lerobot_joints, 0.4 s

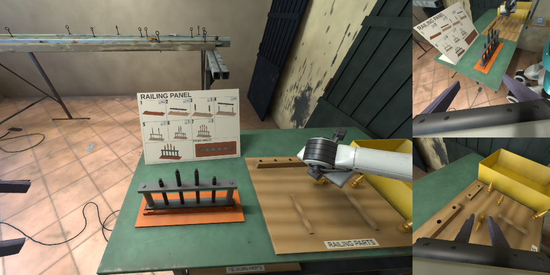R joints 84 57 -103 108 -137 94 -63, 508 -425 73, 32 -60 -73, -87 -50 2, 40. L joints 99 123 -85 130 126 -71 -47, 303 351 231, 43 -56 -71, -80 -61 0, 128. Torso joints 346. Base. Camera 156 -1 526, 78 -1 -63, -1 -100 0
{"right_j1.pos": 84.2, "right_j2.pos": 56.7, "right_j3.pos": -102.8, "right_j4.pos": 108.2, "right_j5.pos": -137.0, "right_j6.pos": 94.1, "right_j7.pos": -63.1, "right_grip.pos": 31, "left_j1.pos": 99.2, "left_j2.pos": 122.8, "left_j3.pos": -85.3, "left_j4.pos": 129.8, "left_j5.pos": 126.2, "left_j6.pos": -71.2, "left_j7.pos": -47.3, "left_grip.pos": 100, "t1.pos": 345.6, "forward.pos": 0.0, "left.pos": 0.0, "turn_left.pos": 0.0}

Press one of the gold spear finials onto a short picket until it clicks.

{"right_j1.pos": 84.5, "right_j2.pos": 49.7, "right_j3.pos": -103.8, "right_j4.pos": 97.2, "right_j5.pos": -132.2, "right_j6.pos": 99.5, "right_j7.pos": -53.9, "right_grip.pos": 31, "left_j1.pos": 99.3, "left_j2.pos": 122.6, "left_j3.pos": -84.6, "left_j4.pos": 129.7, "left_j5.pos": 126.5, "left_j6.pos": -71.6, "left_j7.pos": -46.9, "left_grip.pos": 100, "t1.pos": 342.2, "forward.pos": 0.0, "left.pos": 0.0, "turn_left.pos": 0.0}
